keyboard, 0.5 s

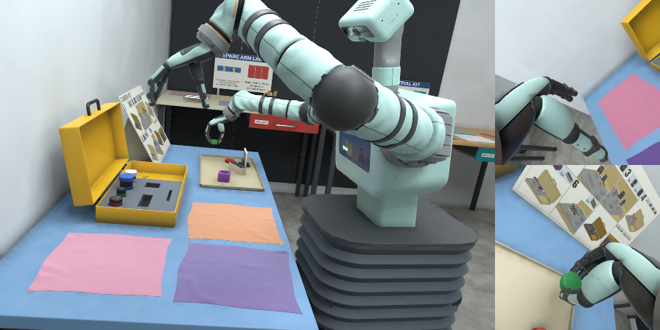R -97 391 1683, 0 100 1, -97 -1 23, 25, tips 13 19 105, 17 57 105, 3 57 105. L -118 116 793, 0 100 0, 99 0 17, 81, tips 13 10 103, 18 -89 104, 3 -90 105. Base. Camera 488, 3 28 96, 99 -11 0

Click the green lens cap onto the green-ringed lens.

R> a23 r32 s61 q3 x14 thumb -2 1 0
